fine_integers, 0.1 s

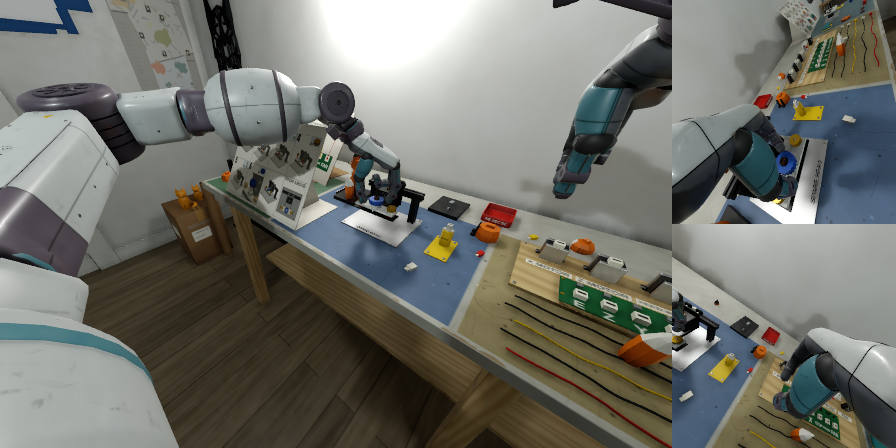R 682 6 261, 0 0 -100, 100 0 0, 11, tips 21 36 153, 23 80 154, 9 55 93. L 738 333 106, 1 0 -100, -65 76 -1, 30, tips 21 -23 153, 22 -92 155, 9 -55 93. Camera 247 58 381, 63 54 -55, 65 -76 0
68244,597,26137,-22217,-22204,-3,1125,2135,3570,15341,2344,7997,15439,862,5474,9288,73816,33326,10584,-10790,29379,-50,2971,2137,-2347,15323,2176,-9236,15504,870,-5479,9288

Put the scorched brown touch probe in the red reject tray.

68252,632,26128,-22214,-22206,0,1134,2183,3507,15296,2336,8036,15446,858,5471,9326,73826,33350,10621,-10815,29374,-56,2881,2139,-2501,15323,2168,-8979,15501,867,-5480,9299
